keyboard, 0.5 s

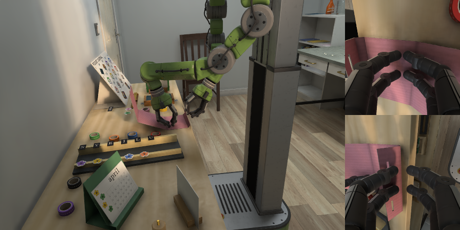R 53 471 1099, -57 82 -7, 81 58 10, 12, tips 18 -14 146, 18 14 146, -18 14 147, -18 -14 146. L -45 486 1029, 27 96 3, -95 27 -12, 2, tips 19 8 146, 18 -10 146, -18 -10 146, -18 9 146. Base. Camera 503, -3 40 92, 100 7 0

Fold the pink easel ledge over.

R> a24 f12 s3 i2 l14 z2 thumb 0 -2 1 L> z15 thumb -1 1 1 ring 0 1 0
